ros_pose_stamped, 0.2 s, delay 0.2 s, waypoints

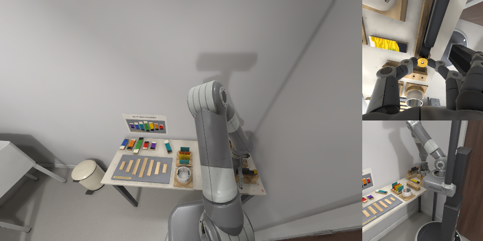R 361 -217 131, 0 0 -100, -100 1 0, 21, tips 0 -24 175, 30 119 162, 0 21 177, -30 117 163. Base. Camera 23 145 922, 73 -10 -67, -13 -99 0
pose: {position: {x: 0.3606, y: -0.2174, z: 0.1308}, orientation: {x: 0.704, y: -0.710, z: -0.001, w: 0.001}}
gripper: {position: 0.0209}
thumb: {thumb_x: 0.0000, thumb_y: -0.0236, thumb_z: 0.1747}
index: {index_x: 0.0303, index_y: 0.1187, index_z: 0.1620}
middle: {middle_x: 0.0000, middle_y: 0.0205, middle_z: 0.1768}
ring: {ring_x: -0.0303, ring_y: 0.1169, ring_z: 0.1632}
base: {forward: 0.0000, left: 0.0000, turn_left: 0.000}

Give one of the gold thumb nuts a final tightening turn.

pose: {position: {x: 0.3604, y: -0.2177, z: 0.1308}, orientation: {x: 0.673, y: -0.740, z: -0.001, w: 0.001}}
gripper: {position: 0.0059}
thumb: {thumb_x: 0.0000, thumb_y: -0.0026, thumb_z: 0.1667}
index: {index_x: 0.0303, index_y: 0.1056, index_z: 0.1709}
middle: {middle_x: 0.0000, middle_y: -0.0125, middle_z: 0.1618}
ring: {ring_x: -0.0303, ring_y: 0.1053, ring_z: 0.1709}
base: {forward: 0.0004, left: 0.0000, turn_left: 0.000}
